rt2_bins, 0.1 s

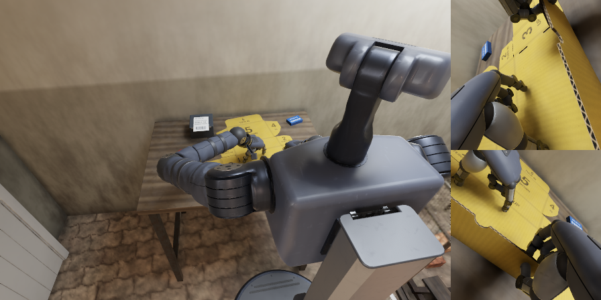R 468 -97 46, 8 1 -100, 98 17 8, 1, tips 17 35 106, 19 55 105, 6 46 64, -10 43 56, -22 42 51. L 555 41 17, 22 6 -97, -36 93 -2, 62, tips 17 7 124, 21 -97 126, 6 -44 74, -10 -40 66, -22 -39 60. Base. Camera -278 274 873, 72 -9 -69, -16 -99 -4

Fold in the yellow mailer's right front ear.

0 128 128 128 128 128 128 255 128 128 128 128 128 128 128 127 130 128 127 130 129 127 129 128 128 128 128 128 128 129 128 129 128 128 128 128 128 128 128 128 128 128 128 128 128 128 128 128
